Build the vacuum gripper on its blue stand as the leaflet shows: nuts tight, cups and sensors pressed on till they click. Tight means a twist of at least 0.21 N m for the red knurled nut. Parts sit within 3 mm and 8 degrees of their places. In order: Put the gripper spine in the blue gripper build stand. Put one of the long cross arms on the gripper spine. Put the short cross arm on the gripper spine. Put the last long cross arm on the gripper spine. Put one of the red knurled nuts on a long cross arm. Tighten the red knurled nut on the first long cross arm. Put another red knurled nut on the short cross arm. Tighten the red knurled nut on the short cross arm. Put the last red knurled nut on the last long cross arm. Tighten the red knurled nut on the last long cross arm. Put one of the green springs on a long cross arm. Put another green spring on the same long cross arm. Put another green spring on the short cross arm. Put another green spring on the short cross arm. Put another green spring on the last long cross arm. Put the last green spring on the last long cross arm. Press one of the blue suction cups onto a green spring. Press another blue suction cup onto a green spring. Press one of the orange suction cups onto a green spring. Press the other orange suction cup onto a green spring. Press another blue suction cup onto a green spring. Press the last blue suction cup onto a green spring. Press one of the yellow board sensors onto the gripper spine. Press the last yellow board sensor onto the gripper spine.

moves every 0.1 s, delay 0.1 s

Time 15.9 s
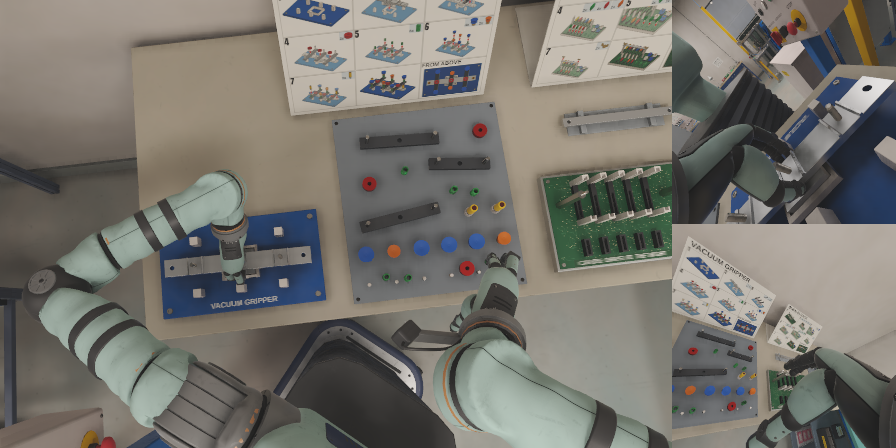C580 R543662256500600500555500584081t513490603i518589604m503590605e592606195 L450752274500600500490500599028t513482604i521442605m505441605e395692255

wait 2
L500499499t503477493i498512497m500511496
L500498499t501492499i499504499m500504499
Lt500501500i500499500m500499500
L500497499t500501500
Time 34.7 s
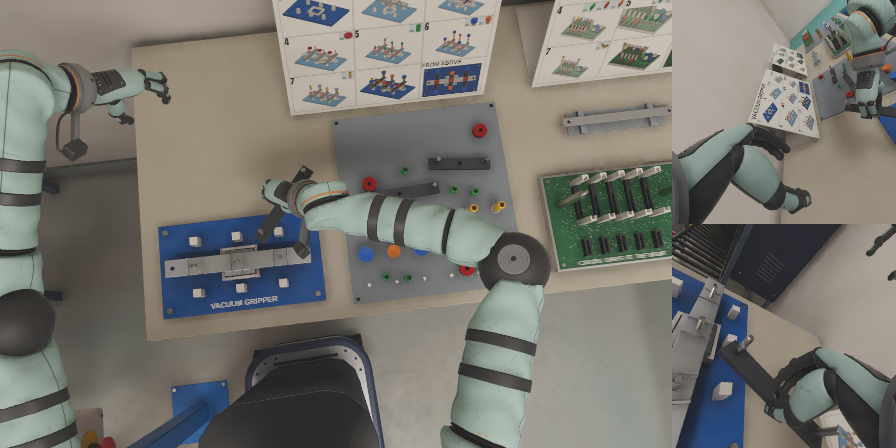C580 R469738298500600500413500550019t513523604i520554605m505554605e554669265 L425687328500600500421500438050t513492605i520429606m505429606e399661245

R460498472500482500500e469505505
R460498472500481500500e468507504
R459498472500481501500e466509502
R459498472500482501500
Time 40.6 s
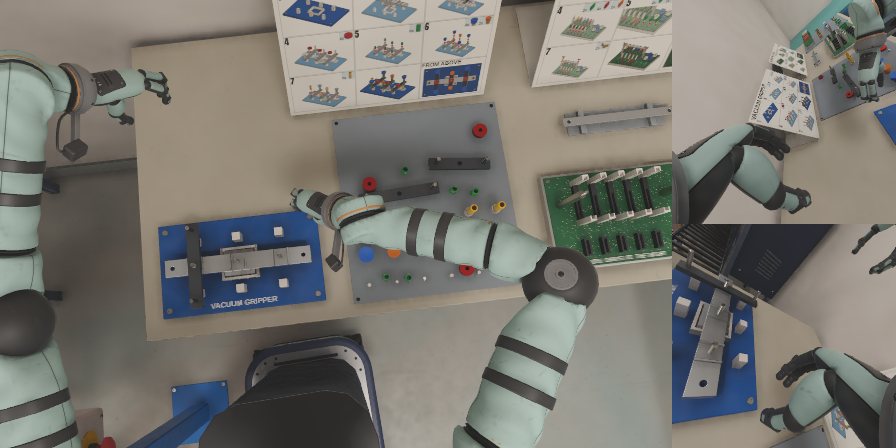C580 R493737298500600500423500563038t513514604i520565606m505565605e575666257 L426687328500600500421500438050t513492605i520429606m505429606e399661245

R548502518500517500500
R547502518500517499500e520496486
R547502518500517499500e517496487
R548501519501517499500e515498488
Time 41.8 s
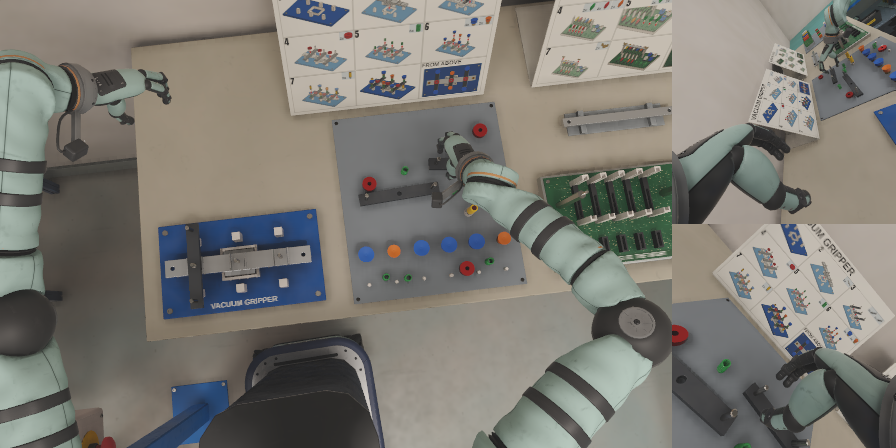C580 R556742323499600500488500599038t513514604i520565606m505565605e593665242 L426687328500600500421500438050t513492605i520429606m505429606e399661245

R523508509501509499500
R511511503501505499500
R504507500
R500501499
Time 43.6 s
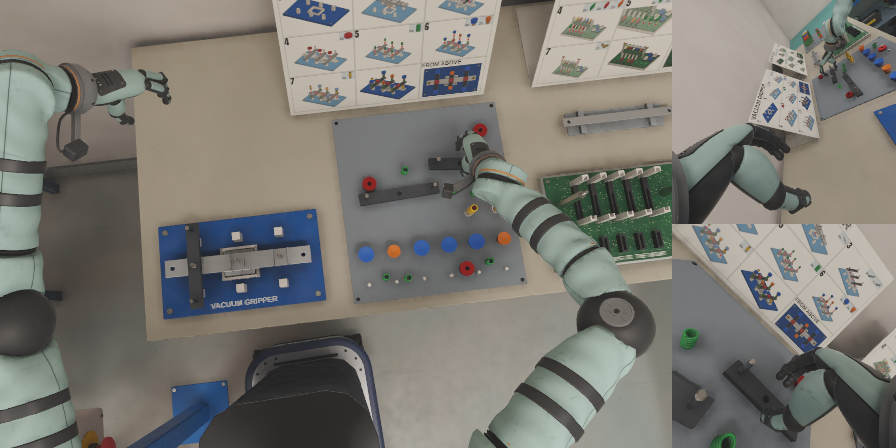C580 R564754327499600500499500600038t513514604i520565606m505565605e590672245 L426687328500600500421500438050t513492605i520429606m505429606e399661245

R499514498
R499506498
hold
hold
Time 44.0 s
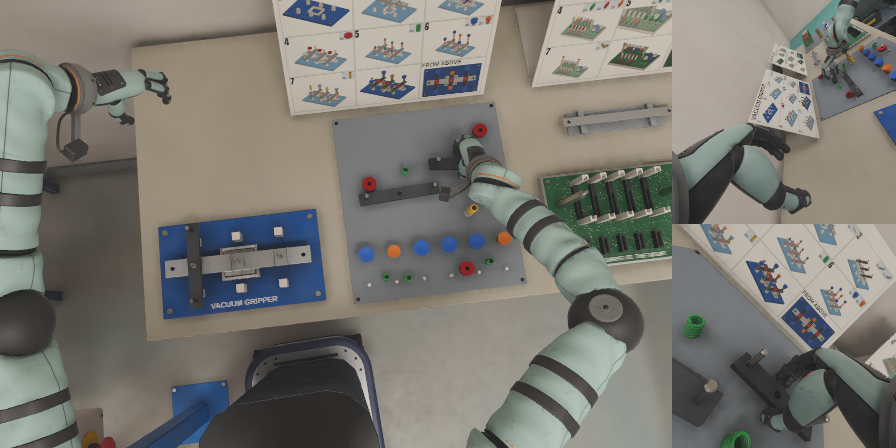C580 R564758327499600500499500600038t513514604i520565606m505565605e589675246 L426687328500600500421500438050t513492605i520429606m505429606e399661245

hold
Rt500503500i500496499m500497500
Rt500509500i500491500m500492500
Rt500512500i500488500m500488500
Rt500512500i500489500m500488500
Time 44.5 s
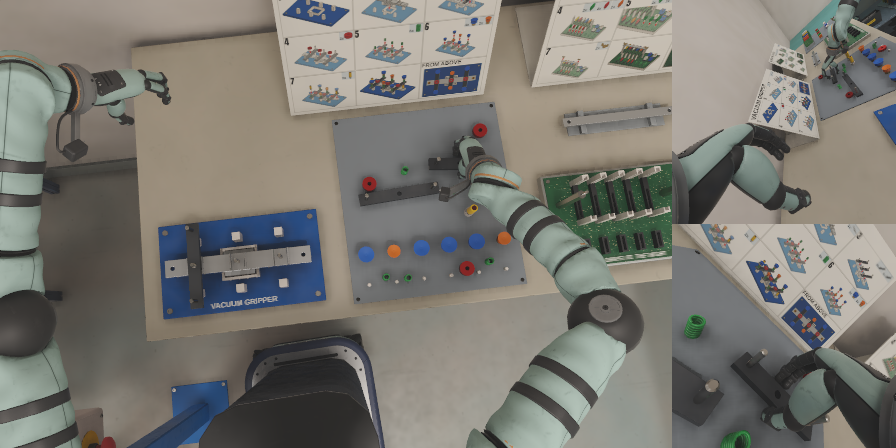C580 R564758327499600500499500600026t512519605i520557606m505558605e589675246 L426687328500600500421500438050t513492605i520429606m505429606e399661245

Rt500510500i500494500m500495500
Rt501503499i499498499m500499499
Rt501511497i498495498m500496498
R500501499t502518494i498491497m500492496
Rt502520493
Rt502520493i499489497m499490496
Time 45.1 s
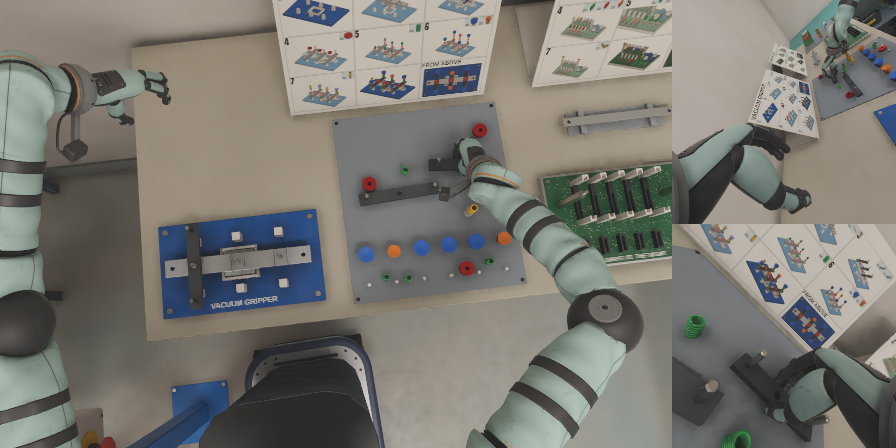C580 R564758327499600500499500600019t512522605i520554605m506554605e589675246 L426687328500600500421500438050t513492605i520429606m505429606e399661245

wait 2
Rt502520494
R499499498
R499490498
R499479498
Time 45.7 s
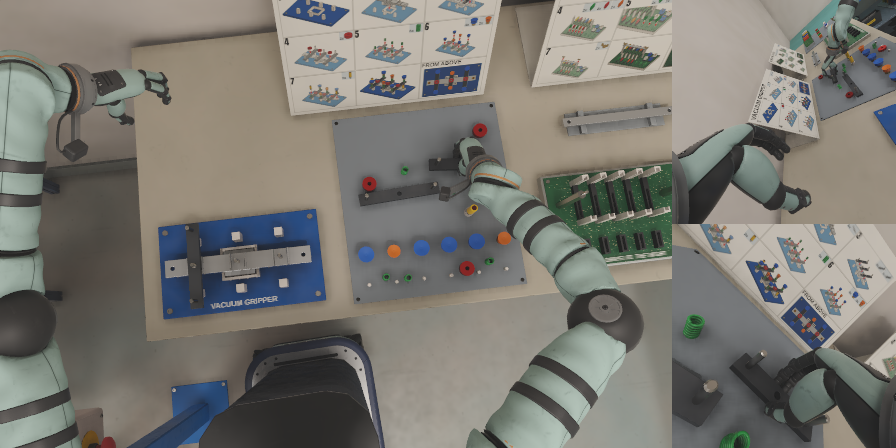C580 R564758327499600500500500600019t512522604i520553606m505553605e589675246 L426687328500600500421500438050t513492605i520429606m505429606e399661245

R497465497500498499500
R490457494500496500500
R476467488500491500500
R464483482500485500500
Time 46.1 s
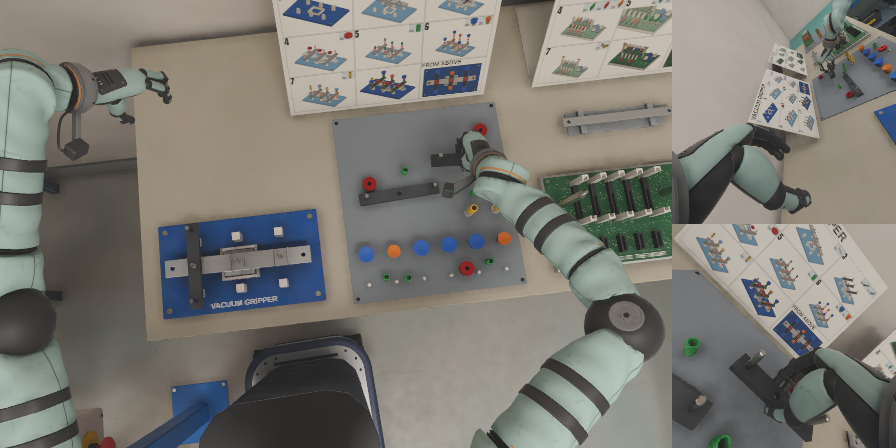C580 R562745326500600500497500600019t512522604i521553606m505554605e592667243 L426687328500600500421500438050t513492605i520429606m505429606e399661245

R459492480500483500500
R457495480499482500500e495496505
R456496479499482500500e493497507
R455496478500482501500e492499508
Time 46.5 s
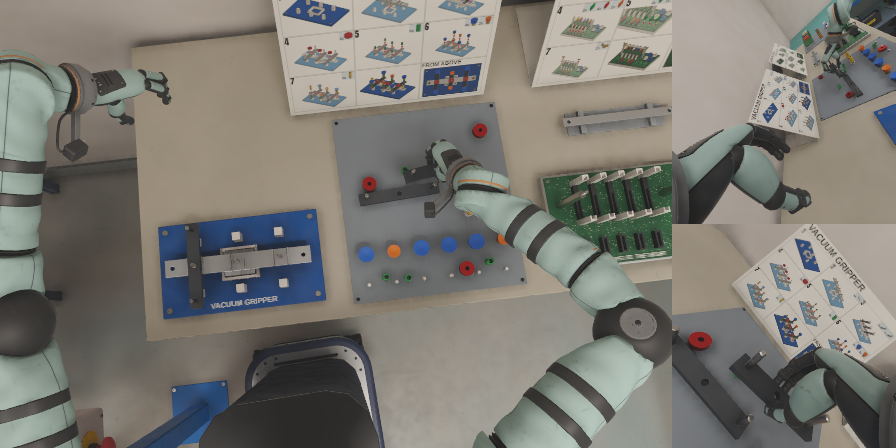C580 R545741318500600500472500596019t512522604i521553606m505554605e592664243 L426687328500600500421500438050t513492605i520429606m505429606e399661245

R456495479500482501500e491500509
R457495479500482500500
R457495479499482500500
R457495479499482500500
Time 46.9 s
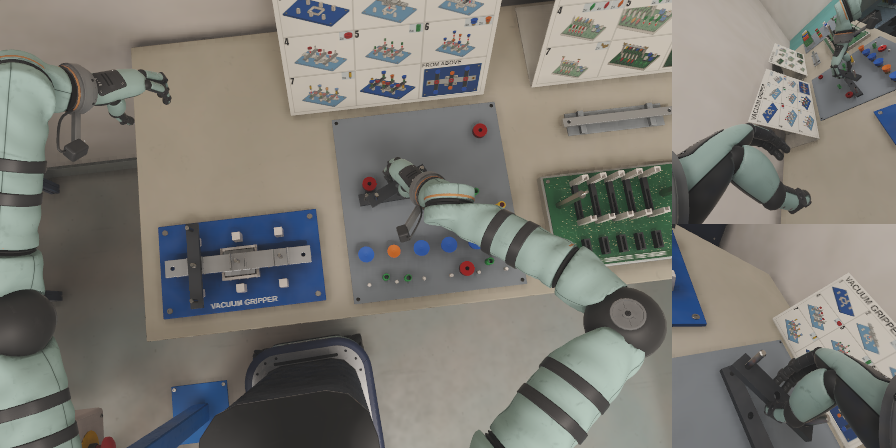C580 R526740309500600501447500585019t512522604i521553606m505554605e589664246 L426687328500600500421500438050t513492605i520429606m505429606e399661245

R457496479500482500500
R458496479500482501500
R458496479500482501500
R458496479500482500500
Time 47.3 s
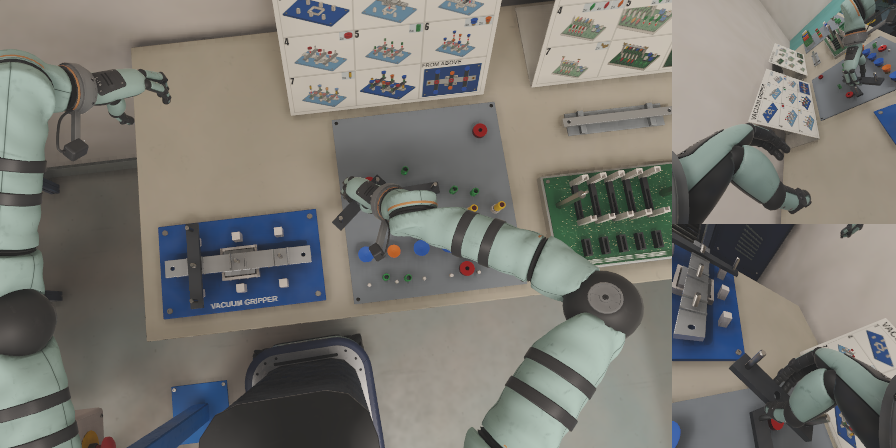C580 R507739301500600500426500567019t512522604i521553606m505554605e583665251 L426687328500600500421500438050t513492605i520429606m505429606e399661245

R457495479500482500500
R457496479500482500500e472500516
R458497479500483500500
R459497479500483501500
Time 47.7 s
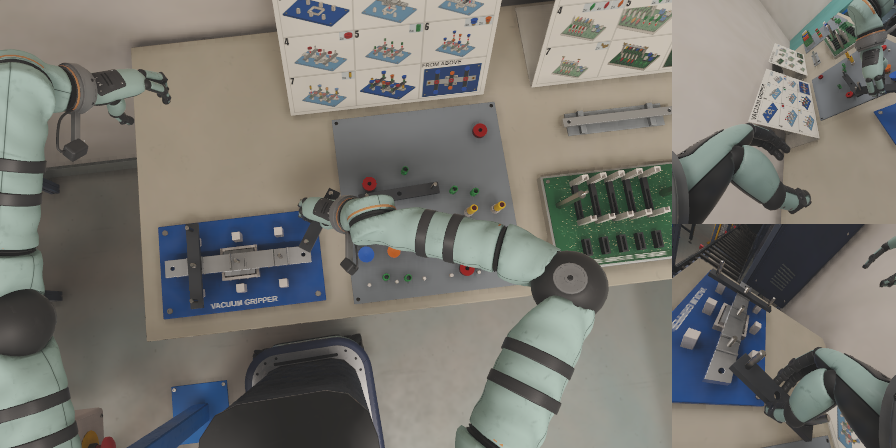C580 R486738291500600500409500541019t512522604i521553606m505554605e569665260 L426687328500600500421500438050t513492605i520429606m505429606e399661245

R458497479500482501500
R458498480500482500500
R458499479500482500500
R459498479500483501500
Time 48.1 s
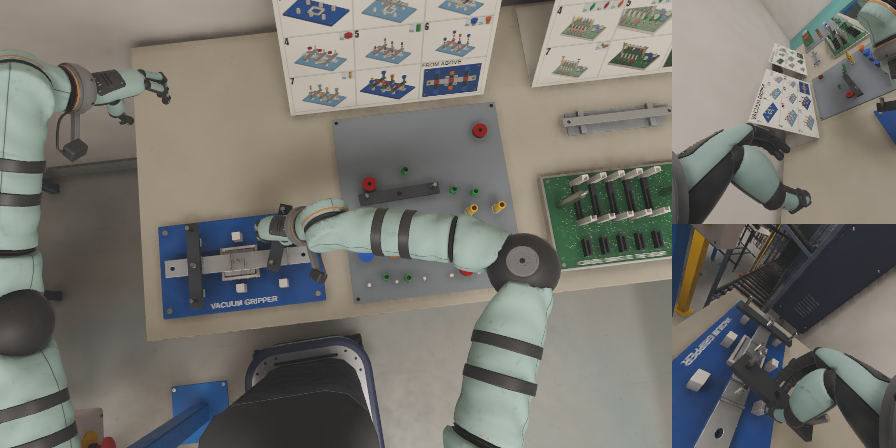C580 R467738282500600500401500514019t512522604i521553606m505554605e555669265 L425687328500600500421500438050t513492605i520429606m505429606e399661245

R463498481500484500500
R469500484500487500500m500492497
R478504488500491501500
R488507493500495501500
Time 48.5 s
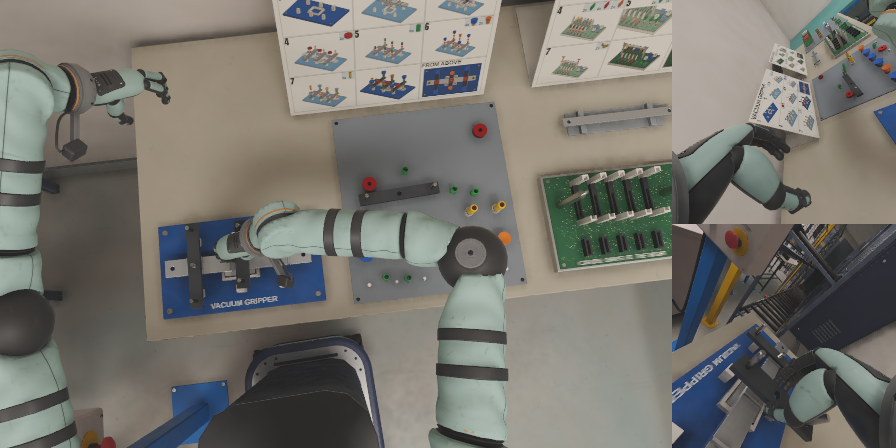C580 R453738276501600500400501493019t512522604i521553606m505554605e544672266 L425687328500600500421500438050t513492605i520429606m505429606e399661245

R496504497
hold
hold
hold
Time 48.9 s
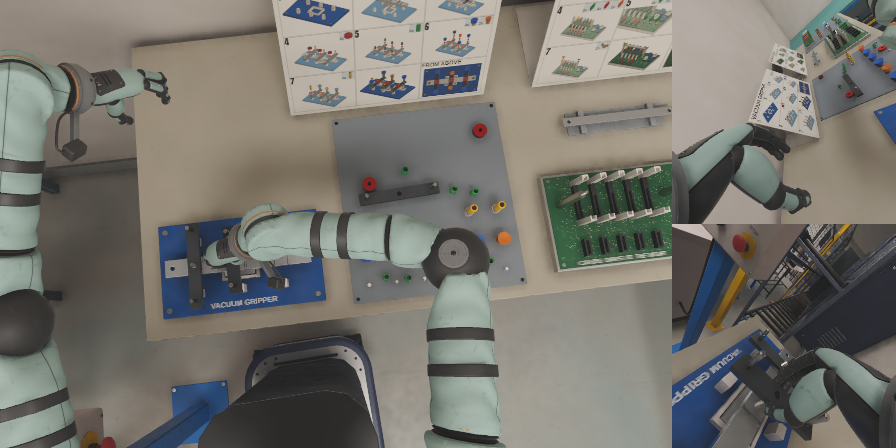C580 R449740274500600500401500489019t512522604i521553606m506554605e541675266 L425687328500600500421500438050t513492605i520429606m505429606e399661245

hold
hold
R502499499
hold
hold
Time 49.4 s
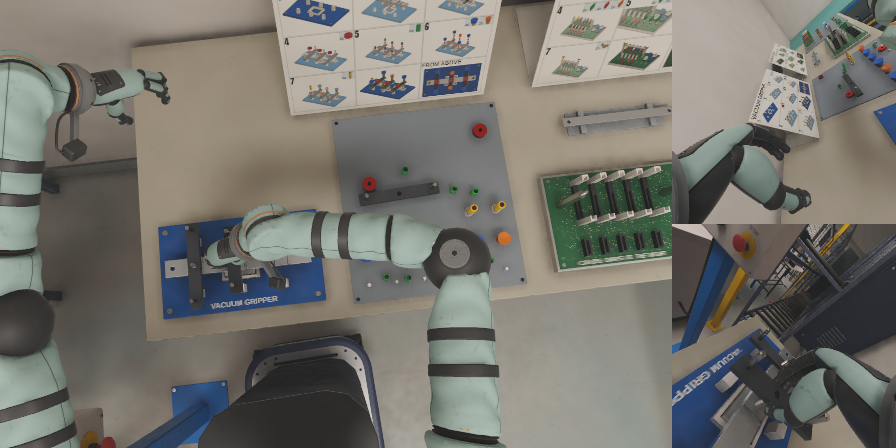C580 R450741274500600500401500489019t512522604i521553606m506554605e541675266 L425687328500600500421500438050t513492605i520429606m505429606e399661245

hold
R502500499500501500500
R502503499499503499500
R501504499
R500504499500501500500
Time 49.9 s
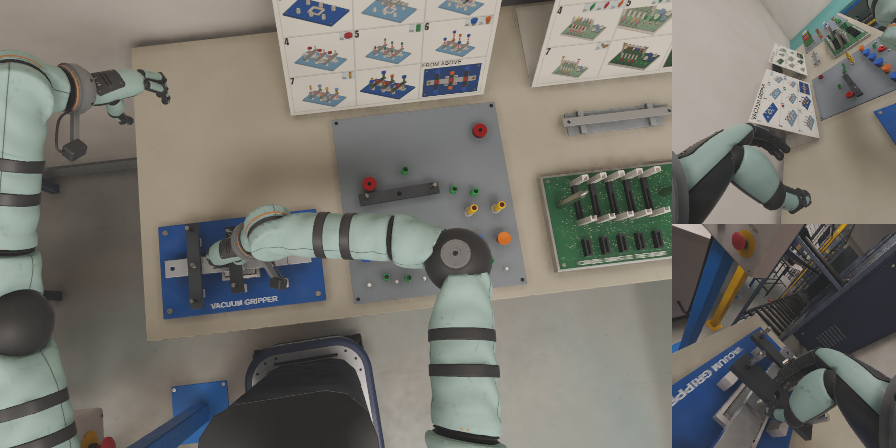C580 R450742274501600499400500491019t512522604i521553606m506554605e541676266 L425687328500600500421500438050t513492605i520429606m505429606e399661245

R501504498
R501503498
hold
hold
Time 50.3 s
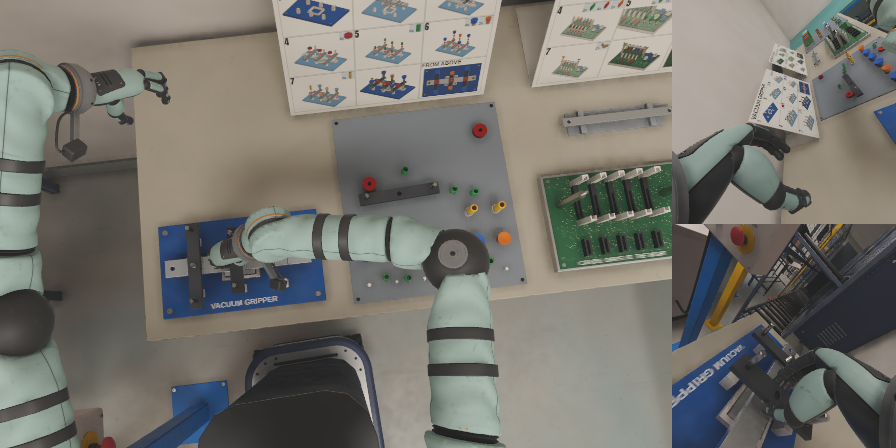C580 R450744274500600499400500492019t512522604i521553606m506554605e541677266 L425687328500600500421500438050t513492605i520429606m505429606e399661245

hold
R501503499
R501508499e497505500
R500509499
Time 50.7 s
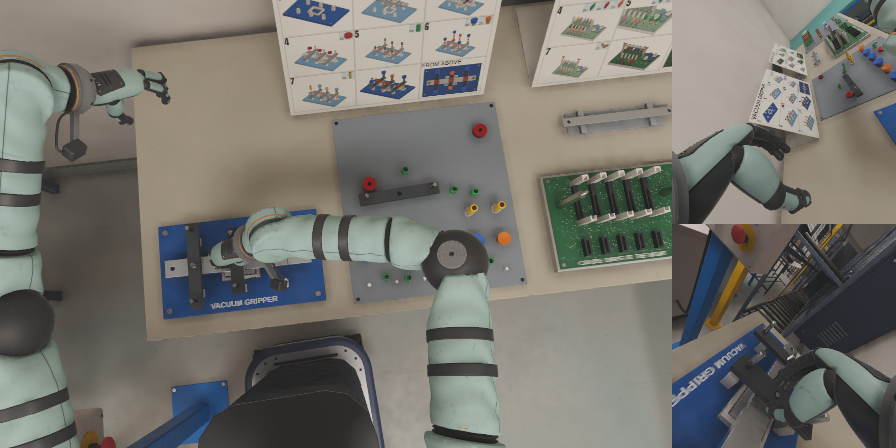C580 R450746274500600499400500492019t512522604i521553606m506554605e541677266 L425687328500600500421500438050t513492605i520429606m505429606e399661245

R500506499
R501502498
hold
R501500499
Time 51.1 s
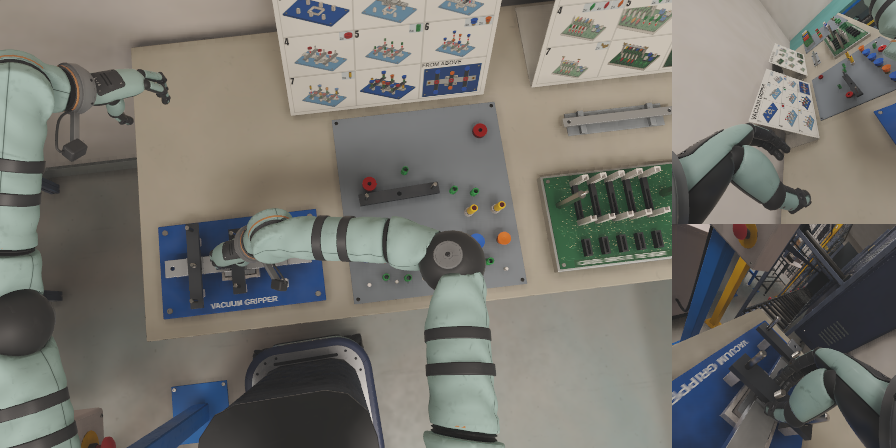C580 R450748274500600499400500492019t512522604i521553606m506554605e540679266 L425687328500600500421500438050t513492605i520429606m505429606e399661245

hold
Rt503515496i498492498m499493498
Rt501505499i499497499m500498499
R501499499t500499500i500501500m500501500
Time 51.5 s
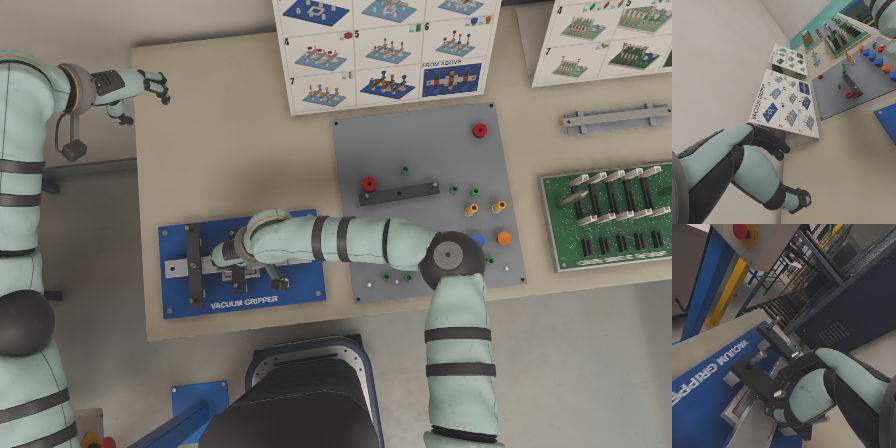C580 R450748274500600499400500492019t513522605i520553606m506554605e540679266 L425687328500600500421500438050t513492605i520429606m505429606e399662245

Ri500502500m500502500
Rt500499500i500502500m500502500
R501498499t500498500i500502500m500503500
R501495499t500495500i500507500m500507501
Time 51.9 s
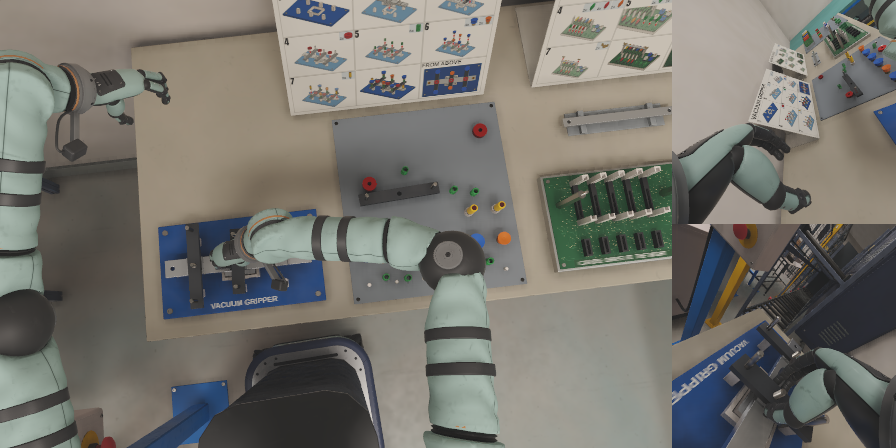C580 R450748274500600499400500492023t512520605i520556606m506556605e540679266 L425687328500600500421500438050t513492605i520429606m505429606e399661245

R500487498t500493500i500509500m500511500
R501478499500501500500t500495500m500507500
R507469502500504500500
R514464505500507500500
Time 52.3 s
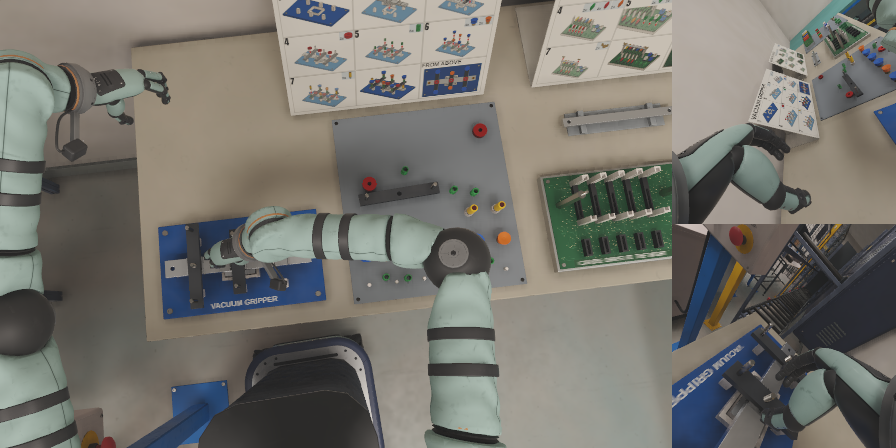C580 R451739275500600499400500495039t512514605i521565606m506565605e543673266 L425687328500600500421500438050t513492605i520429606m505429606e399662245

R524476508500512500500m500499500
R532492512500516500500
R535500515500518500500
R536502515500518500500e527490493
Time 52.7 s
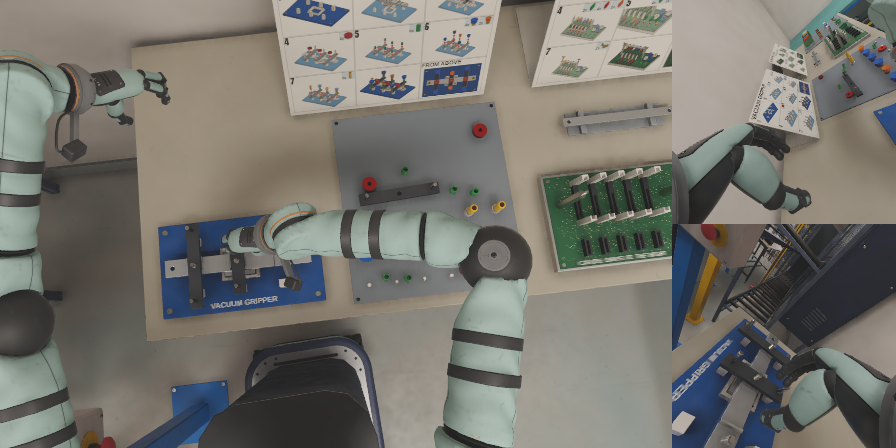C580 R464734281500600499402500518039t512513605i521565606m506565605e555665265 L425687328500600500421500438050t513492605i520429606m505429606e399662245

R536502514500518500500
R535503514500518499500t500501500
R535504514500518499500
R535503514500518500500
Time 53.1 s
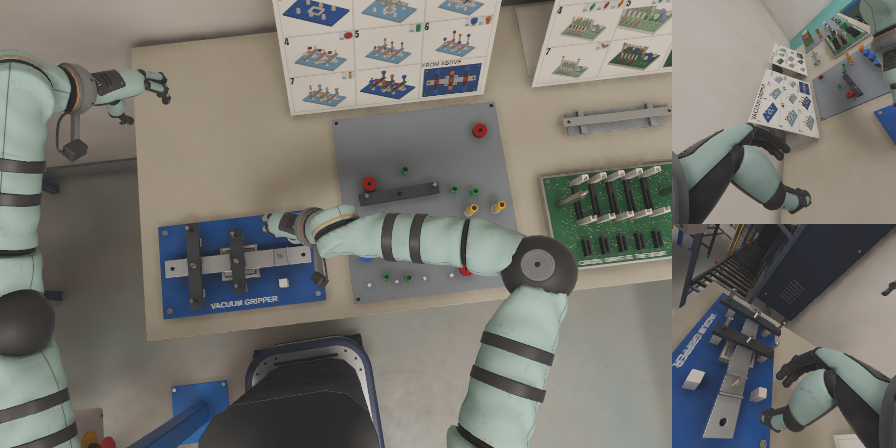C580 R478735287500600499409500541038t512514605i521565606m506564605e564663262 L425687328500600500421500438050t513492605i520429606m505429606e399661245

R535504514500518500500
R534504514501518499500
R534503514501518499500
R534503515500518500500
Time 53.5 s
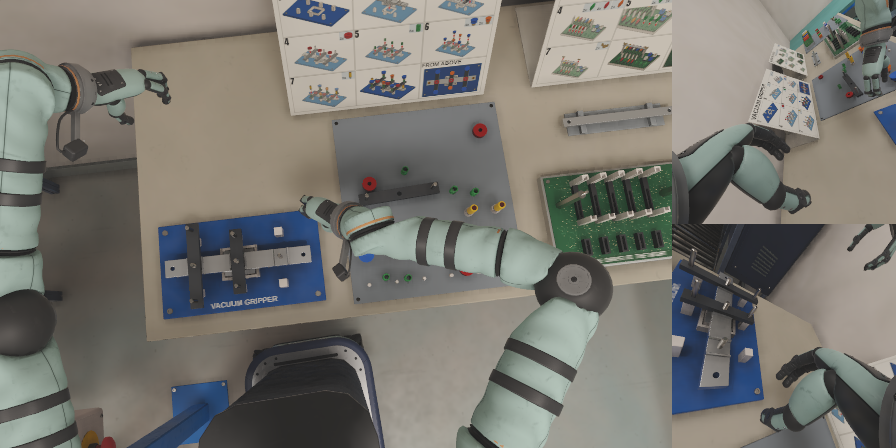C580 R494738293500600500424500565038t512514605i521565606m506564605e575664257 L426687328500600500421500438050t513492605i520429606m505429606e399661245

R534503514500518500500
R535504514500518499500
R535503515500518499500
R534503515501518499500
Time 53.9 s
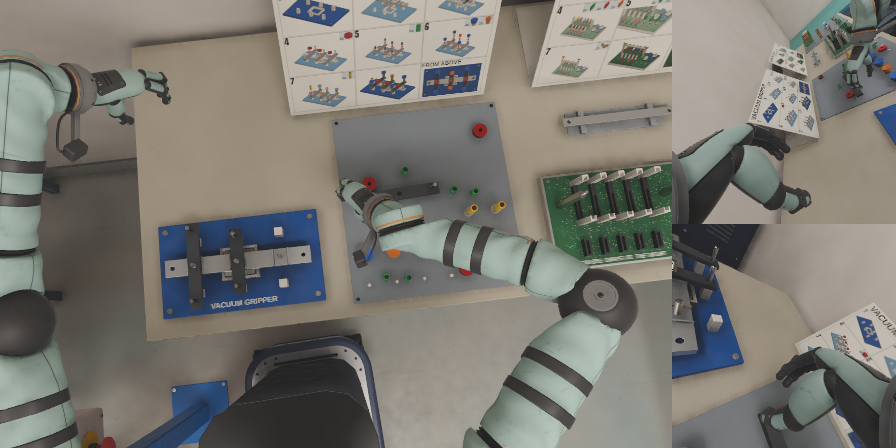C580 R512740302499600499448500585038t512514605i521565606m506564605e584666250 L426687328500600500421500438050t513492605i520429606m505429606e399661245

R534504514501518499500
R534503514501518500500
R532503513500517500500e506499495
R527505511500515499500e501500499
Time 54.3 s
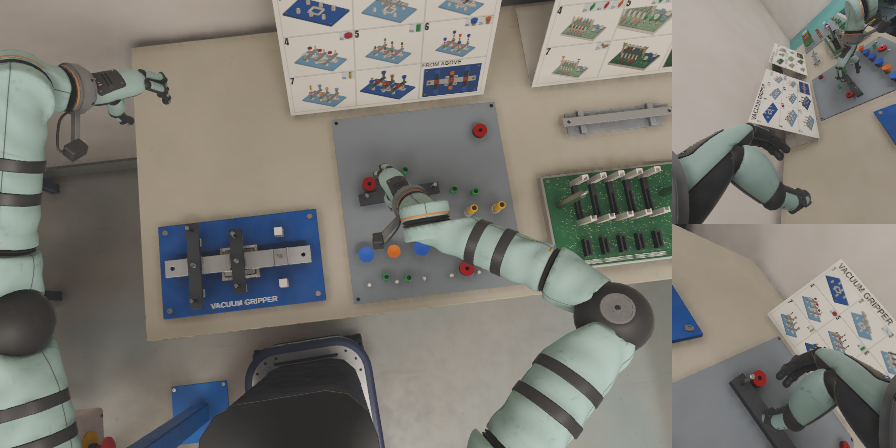C580 R525742307499600500470500595038t512514605i521565606m506564605e588667247 L426687328500600500421500438050t513492605i520429606m505429606e399661245

R518508508501510499500
R509511503501505500500
R503508500500502500500
hold
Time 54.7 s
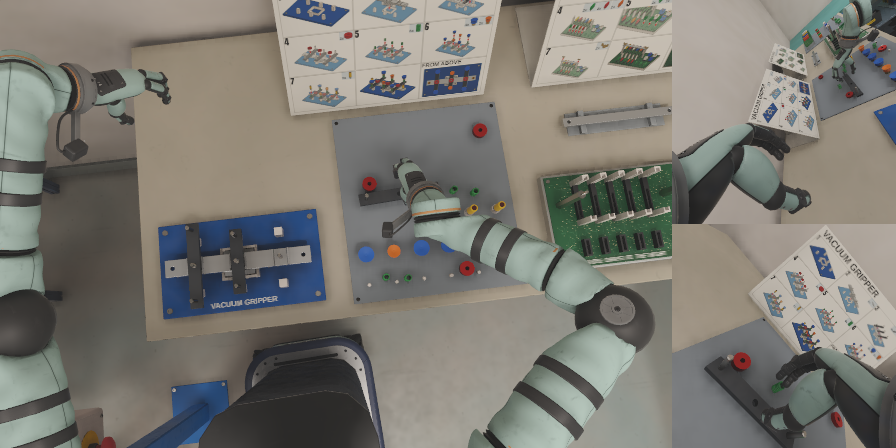C580 R532746311500600500483500599038t512514605i521565606m506564605e589668246 L426687328500600500421500438050t513492605i520429606m505429606e399661245

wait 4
R499498499
hold
hold
R498505498
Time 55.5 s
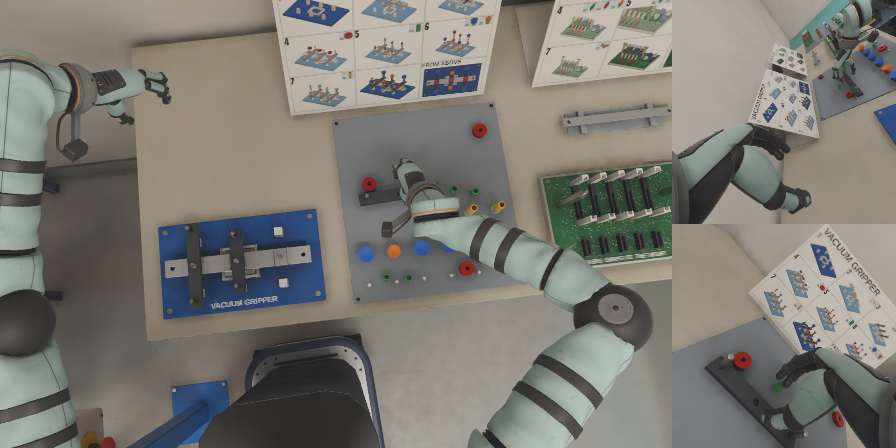C580 R532747311500600500483500599038t512514605i521565606m506564605e589669246 L426687328500600500421500438050t513492605i520429606m505429606e399661245

R498512498
R499517499
R499519499
R499517499
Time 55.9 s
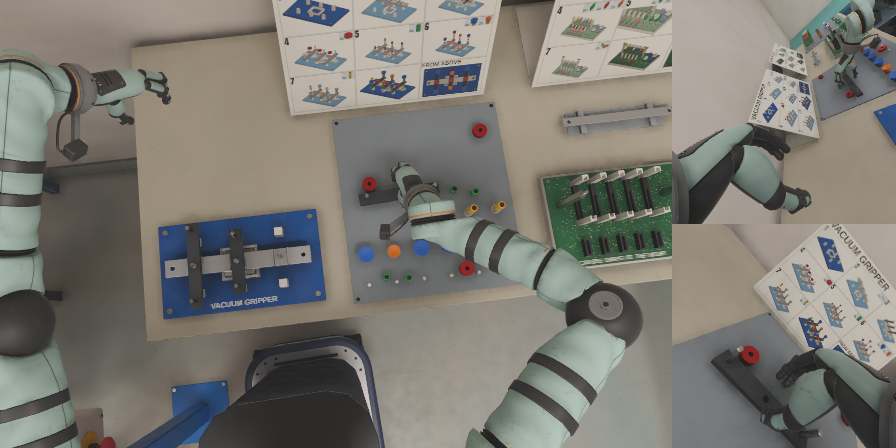C580 R532753311500600500483500599038t512514605i521565606m506564605e588672247 L426687328500600500421500438050t513492605i520429606m505429606e399661245

R500513499
R499506499
hold
hold
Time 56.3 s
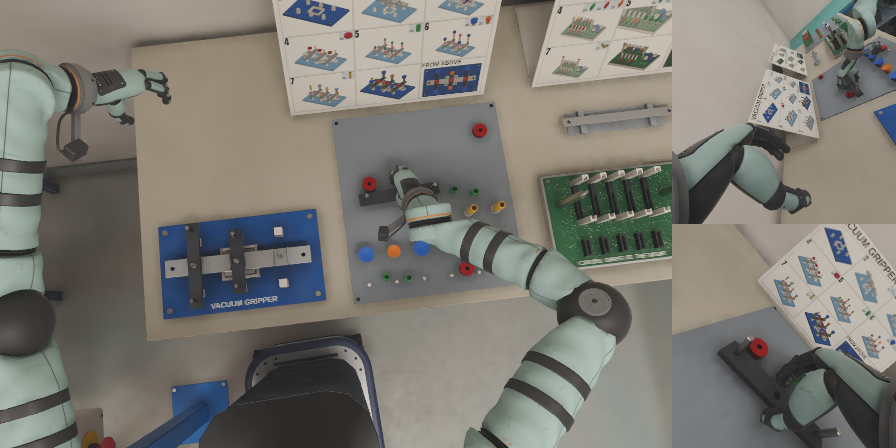C580 R532758311500600500483500599038t512514605i520565606m506564605e587676248 L426687328500600500421500438050t513492605i520429606m505429606e399661245

Rt501500500
Rt501503500i499496500m500497500
Rt501509500i500490500m500491500
Rt500512500i500486500m500488500
R500500498t500512500i500487500m500489500
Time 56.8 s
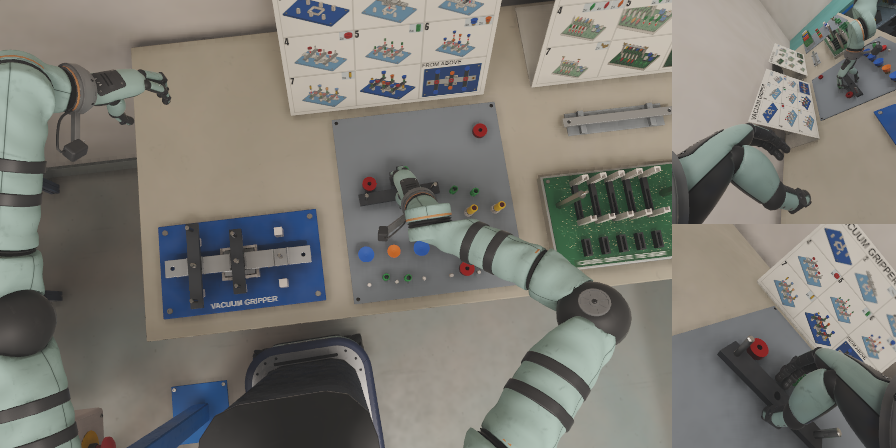C580 R531758311500600500483500599028t513519605i520560606m506559606e587676248 L426687328500600500421500438050t513492605i520429606m505429606e399661245

Rt500499500i499492499m500494500
Rt501506498i499496498m499497498
Rt501515495i498493497m499494496
Rt502522493i499492497m499493496
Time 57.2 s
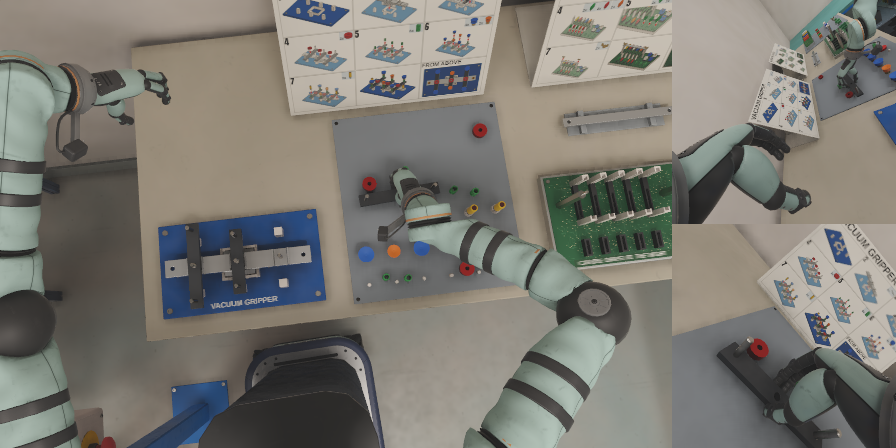C580 R531758311500600500483500599020t512521605i520553606m506554605e587676248 L425687328500600500421500438050t513492605i520429606m505429606e399661245

Ri499492497
Ri499490497m500491497
hold
hold
R500489499
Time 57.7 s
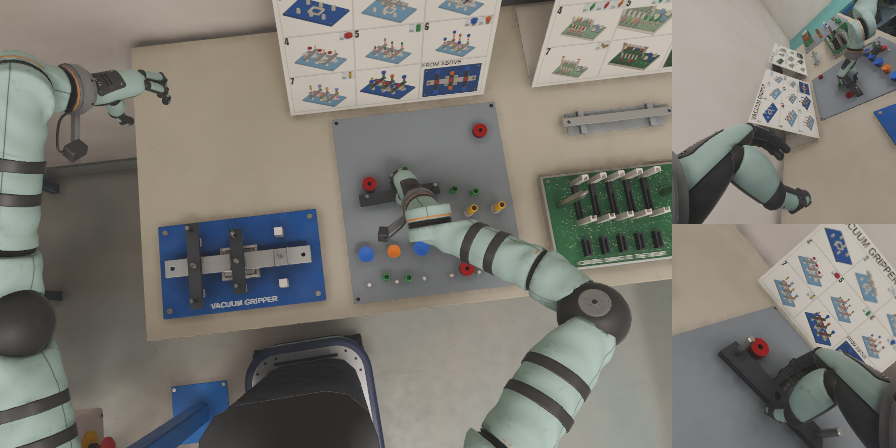C580 R531758311500600500483500599019t513522604i521553605m506554605e587676248 L426687328500600500421500438050t513492605i520429606m505429606e399661245

R499478498
R493469495500495499500
R485466491500490500500
R479475487500486500500e497484503
